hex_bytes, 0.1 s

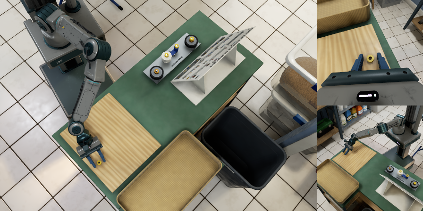R -235 1459 232, 39 69 -61, -85 1 -53, 41. Base. Camera 1486, 4 94 34, 100 -4 0

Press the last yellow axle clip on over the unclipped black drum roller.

7FD80180A800800800A09800800800
